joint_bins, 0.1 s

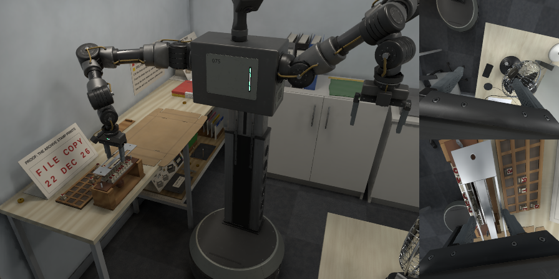R joints 95 67 -119 120 -67 -10 -43, 381 -436 149, 0 0 -100, 5 -100 0, 59. L joints -1 133 7 111 -77 41 118, 354 525 501, 0 0 -100, 0 100 0, 110. Torso joints 822. Base. Camera 1315 448 976, -77 -36 -52, -41 91 -2

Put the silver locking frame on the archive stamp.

125 123 129 123 130 128 129 111 128 128 128 128 128 128 128 255 128 128 128 128
